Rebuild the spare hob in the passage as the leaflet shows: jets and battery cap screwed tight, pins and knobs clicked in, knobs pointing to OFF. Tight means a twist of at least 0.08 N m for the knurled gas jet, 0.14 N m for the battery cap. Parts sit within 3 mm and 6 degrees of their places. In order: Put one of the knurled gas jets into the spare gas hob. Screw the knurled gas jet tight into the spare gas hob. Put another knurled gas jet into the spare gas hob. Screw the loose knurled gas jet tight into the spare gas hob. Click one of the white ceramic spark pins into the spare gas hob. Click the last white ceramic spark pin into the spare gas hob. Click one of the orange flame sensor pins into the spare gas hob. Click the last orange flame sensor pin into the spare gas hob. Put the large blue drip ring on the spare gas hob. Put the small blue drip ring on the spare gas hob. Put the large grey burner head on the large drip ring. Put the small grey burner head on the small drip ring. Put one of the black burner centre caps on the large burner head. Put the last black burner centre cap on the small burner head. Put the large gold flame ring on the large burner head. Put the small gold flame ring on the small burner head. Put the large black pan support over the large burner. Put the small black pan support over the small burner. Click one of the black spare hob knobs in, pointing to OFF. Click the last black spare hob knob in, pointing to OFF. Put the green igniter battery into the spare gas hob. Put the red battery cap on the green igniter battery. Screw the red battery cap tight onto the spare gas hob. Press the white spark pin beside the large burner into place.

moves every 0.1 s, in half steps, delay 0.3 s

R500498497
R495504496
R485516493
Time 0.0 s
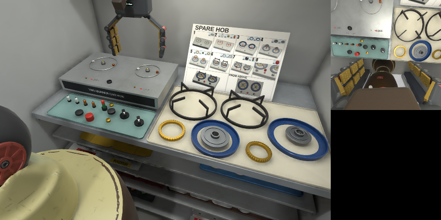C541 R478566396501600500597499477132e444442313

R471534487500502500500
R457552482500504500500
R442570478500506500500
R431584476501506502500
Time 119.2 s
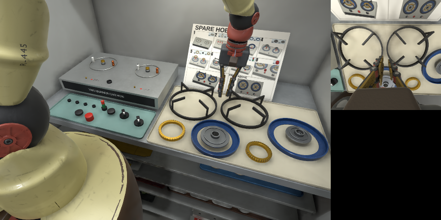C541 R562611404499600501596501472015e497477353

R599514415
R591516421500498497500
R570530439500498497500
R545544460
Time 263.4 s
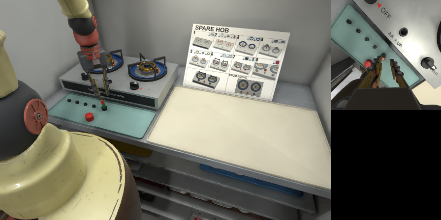C541 R432617419501600500588499547026e433462359

hold
hold
hold
hold
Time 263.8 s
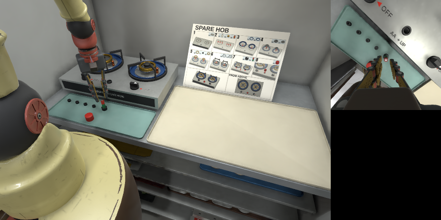C541 R431619418500600500590500544026e433462360

R500508497
R500516497
R502522499
R502520499502500499482
R503516498
R500508497
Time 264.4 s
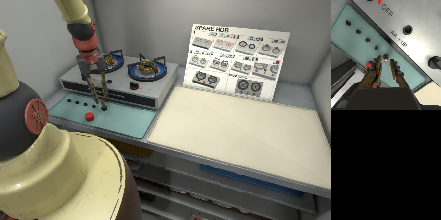C541 R430621418500600500590500544026e433465362

R500502497
hold
hold
hold
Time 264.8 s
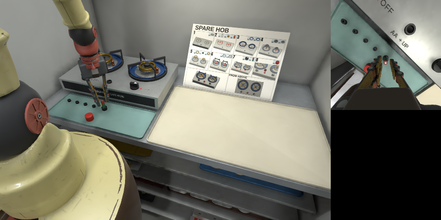C541 R431625418500600500590500544024e433466364

hold
hold
R502484499500500500490
R502474499
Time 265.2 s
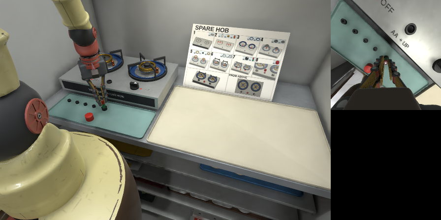C541 R430625418500600500590500544012e433466364

R500468497
R500474497
R502482499
hold
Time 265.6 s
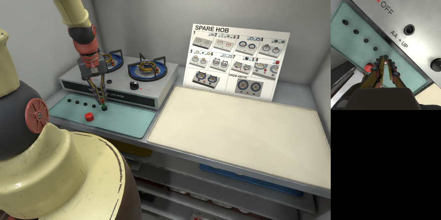C541 R431623418500600500590500544012e433465362

hold
hold
hold
hold
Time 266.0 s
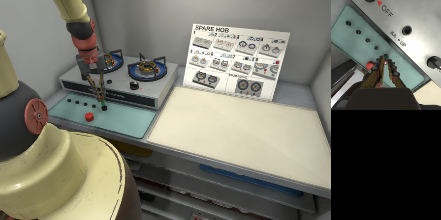C541 R431619418500600500590500544011e433463360

R500486497
R502472499
R504454505500504500500
R503442515498508501500
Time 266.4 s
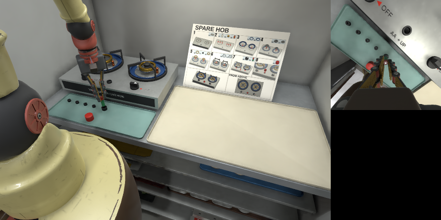C541 R431619418500600500590500544011e433463360

R506432538498516501500
R509430560500524500500
R512442578500530500500
R513460582500534500500
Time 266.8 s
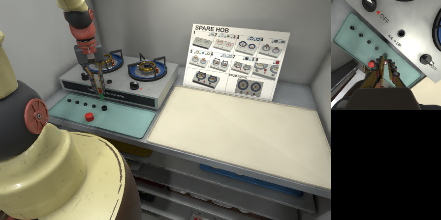C541 R431610421500600500592500540011e433459356

R512474573500532500500
R509480560500526500500
R507486540503516500500
R505488524503510500500
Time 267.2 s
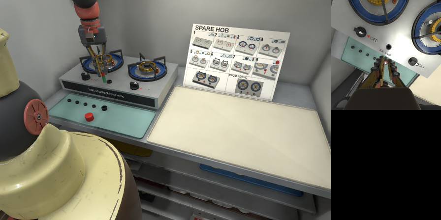C541 R433599437500600500598500518011e434459359

hold
hold
R502498499
hold
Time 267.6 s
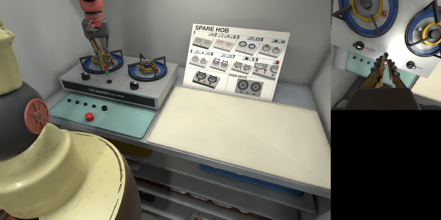C541 R434597445500600500600500507011e435461364

hold
hold
hold
hold
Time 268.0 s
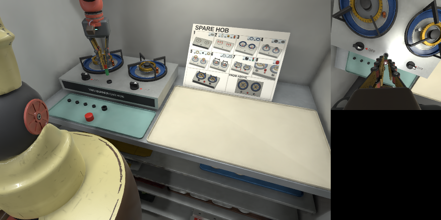C541 R434597445500600500600500507011e435461364

hold
R502508496
R502520496
R502530496
R502530499
R502524496
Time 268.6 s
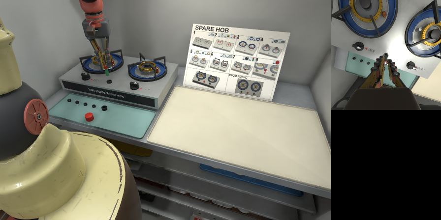C541 R434599445500600500600500507011e435462365

R502516496
R500512497
R500514497
R502514499500502500500
